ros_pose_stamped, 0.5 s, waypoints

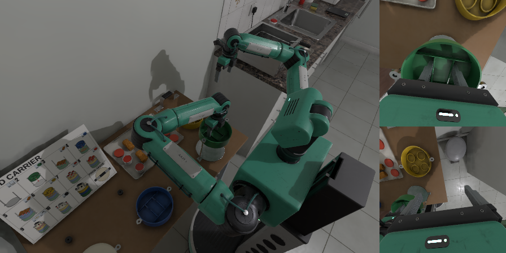R 525 -339 310, 0 0 -100, 0 -100 0, 110. L 392 -107 152, 0 0 -100, -4 -100 0, 48. Base. Camera 93 538 1034, 36 -52 -78, -76 -65 8
right_pose: {position: {x: 0.5245, y: -0.3387, z: 0.3103}, orientation: {x: -1.000, y: 0.000, z: -0.002, w: 0.002}}
right_gripper: {position: 0.1100}
left_pose: {position: {x: 0.3923, y: -0.1068, z: 0.1518}, orientation: {x: 1.000, y: -0.018, z: -0.002, w: 0.001}}
left_gripper: {position: 0.0484}
base: {forward: 0.0000, left: 0.0000, turn_left: 0.000}

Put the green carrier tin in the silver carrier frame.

right_pose: {position: {x: 0.5246, y: -0.3386, z: 0.3103}, orientation: {x: -1.000, y: 0.000, z: -0.002, w: 0.002}}
left_pose: {position: {x: 0.3918, y: -0.1069, z: 0.0855}, orientation: {x: 1.000, y: -0.018, z: -0.003, w: 0.001}}
left_gripper: {position: 0.0384}
base: {forward: 0.0001, left: -0.0001, turn_left: 0.000}
